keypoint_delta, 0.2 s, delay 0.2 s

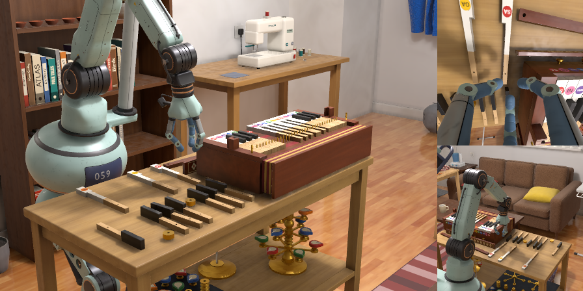R -86 492 1572, 8 99 9, 94 -10 31, 30, tips 0 -23 147, 20 12 147, -19 11 146. Base. Camera 602, 0 30 95, 100 1 0

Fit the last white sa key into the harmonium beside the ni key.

R485489518493497536494505453i500500500m500500500 B500500500
